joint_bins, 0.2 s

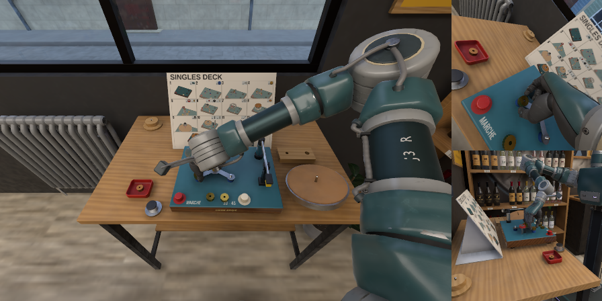R joints 113 33 -125 123 -127 58 -85, 493 -27 883, 0 -1 -100, 98 17 0, 18, tips 15 24 124, 16 69 126, 6 43 74, -10 40 66, -22 39 60. Torso joints 621. Base. Camera 132 -24 1344, 68 -18 -71, -26 -97 0

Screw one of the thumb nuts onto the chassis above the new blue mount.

128 128 128 128 128 128 128 30 128 131 128 128 124 128 128 128 128 128 128 128 128 128 128 128 128 128 128
